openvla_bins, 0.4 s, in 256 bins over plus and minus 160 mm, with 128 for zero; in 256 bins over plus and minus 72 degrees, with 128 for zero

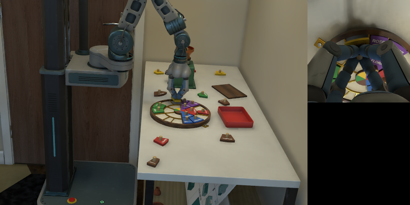R 107 -36 1919, -6 92 40, 66 33 -67, 7, tips 0 -11 157, 13 0 157, 0 15 157, -13 0 157. Base. Camera 783, 6 -91 -40

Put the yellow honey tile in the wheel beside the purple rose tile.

128 130 128 128 128 128 0 128 128 128 128 128 128 128 127 128 128 128 128 128 128 128
